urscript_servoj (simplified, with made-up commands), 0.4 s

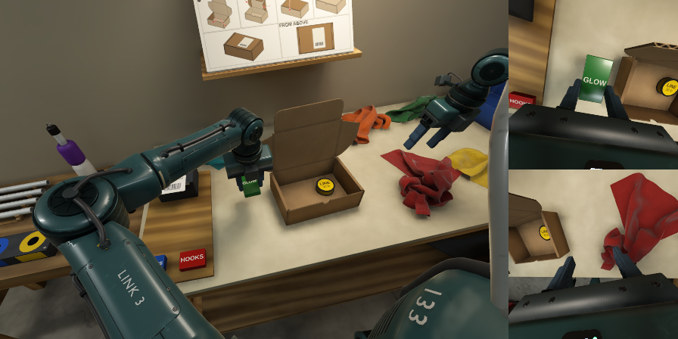R joints 114 61 -107 98 108 -80 32, 486 -291 179, 13 21 -97, 6 -98 -21, 70. L joints 105 38 -105 95 94 -78 58, 516 169 121, 15 0 -99, 3 -100 1, 43. Torso joints 324. Base. Camera 83 212 600, 71 -9 -70, -20 -98 -7
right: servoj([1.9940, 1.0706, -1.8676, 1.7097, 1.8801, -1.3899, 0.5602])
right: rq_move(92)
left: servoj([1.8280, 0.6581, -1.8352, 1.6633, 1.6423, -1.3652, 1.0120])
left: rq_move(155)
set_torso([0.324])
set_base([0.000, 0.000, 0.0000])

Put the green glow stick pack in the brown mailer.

right: servoj([1.9942, 1.0713, -1.8671, 1.7098, 1.8811, -1.3901, 0.5598])
left: servoj([1.7867, 0.3327, -1.7968, 1.4724, 1.6546, -1.3767, 1.1759])
left: rq_move(168)
